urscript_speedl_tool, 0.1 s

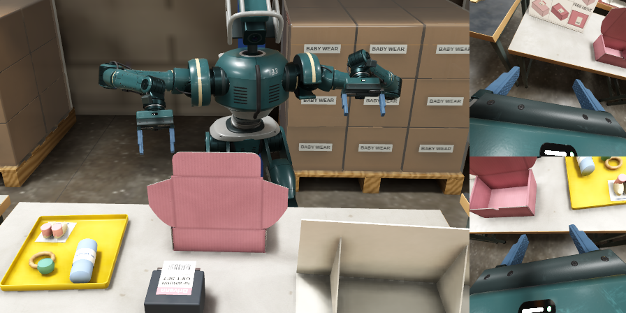R -244 664 1360, 9 73 -68, -99 -1 -15, 82. L 413 604 1500, -4 59 -81, -100 0 5, 107. Base. Camera 827, -1 45 89, 100 1 0

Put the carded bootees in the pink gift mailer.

speedl(in_tool([0.000, 0.000, 0.000, 0.00, 0.00, 0.00]), a=5) # right
rq_move(65) # right
speedl(in_tool([0.000, 0.000, 0.000, 0.00, 0.00, 0.00]), a=5) # left
rq_move(7) # left
set_base([0.111, -0.103, -0.07])
